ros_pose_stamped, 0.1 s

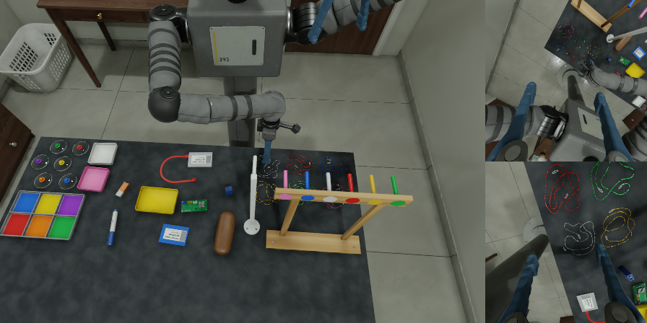R 315 113 98, 0 0 -100, 99 -13 0, 122. L 273 263 589, 0 0 -100, 34 -94 0, 124. Camera 939 33 1092, -49 -2 -87, -1 100 -1
right_pose: {position: {x: 0.3154, y: 0.1127, z: 0.0984}, orientation: {x: -0.751, y: -0.660, z: 0.001, w: 0.002}}
right_gripper: {position: 0.1218}
left_pose: {position: {x: 0.2735, y: 0.2628, z: 0.5892}, orientation: {x: -0.985, y: -0.173, z: 0.002, w: 0.000}}
left_gripper: {position: 0.1240}

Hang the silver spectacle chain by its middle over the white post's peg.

right_pose: {position: {x: 0.3149, y: 0.1136, z: 0.0844}, orientation: {x: -0.798, y: -0.603, z: 0.001, w: 0.002}}
right_gripper: {position: 0.0818}
